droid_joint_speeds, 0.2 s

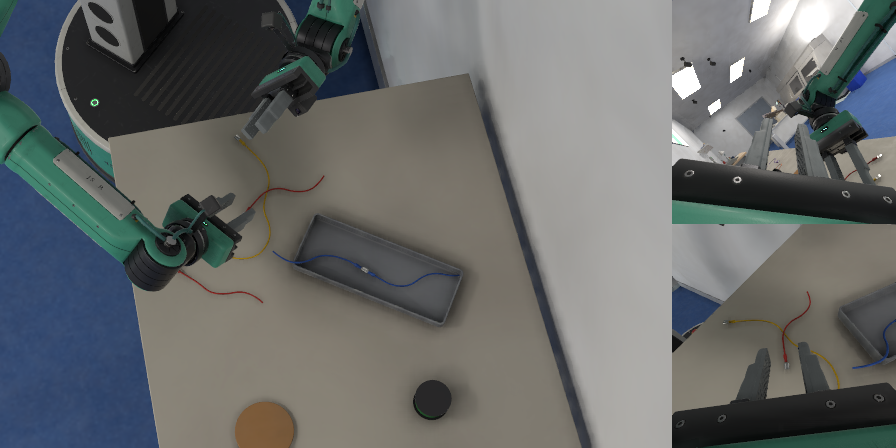R joints 9 53 -17 71 -68 80 -102, 504 -453 62, 10 81 -58, 99 -12 0, 31. L joints 59 -11 -108 58 57 39 135, 495 -376 213, 6 -97 24, -56 -24 -80, 26. Torso joints 819. Camera 946 -980 1703, -17 33 -93, 84 53 4

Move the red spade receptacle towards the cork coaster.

[0.03, -0.08, -0.06, -0.17, -0.03, 0.03, -0.15, 0.71, 0.00, 0.00, 0.00, 0.00, 0.00, 0.00, 0.00, 0.77, 0.000]
